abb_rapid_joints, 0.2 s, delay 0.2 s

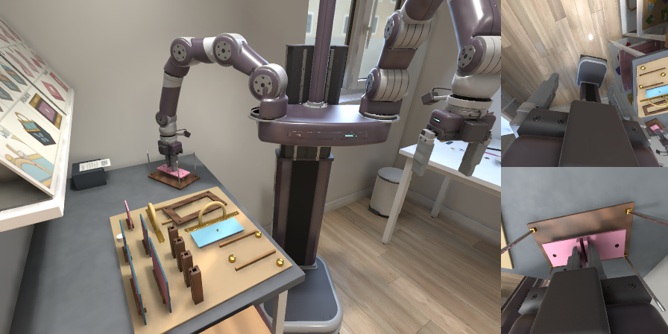R joints 112 55 26 79 0 20 -79, -98 -578 55, 0 0 -100, -54 -84 1, 17. L joints -4 16 13 106 0 45 4, 425 164 325, 0 0 -100, 0 -100 0, 94. Torso joints 819. Base. Camera 923 -259 578, -89 2 -45, 1 100 1
T_ROB_R: MoveAbsJ [112.1,55.4,26.1,78.5,-0.3,19.6,-78.9], vmax, fine, tool0;
T_ROB_R: g_MoveTo 16.8;
T_ROB_L: MoveAbsJ [-3.7,16.4,12.6,106.5,0.1,44.6,3.7], vmax, fine, tool0;
T_ROB_L: g_MoveTo 94.0;
Set_torso [819.2];
Set_base [0.0,0.0,0.0];

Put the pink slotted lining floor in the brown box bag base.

T_ROB_R: MoveAbsJ [112.0,56.0,25.8,77.9,-0.1,20.5,-79.1], vmax, fine, tool0;
T_ROB_R: g_MoveTo 0.0;
Set_base [0.0,0.1,0.0];
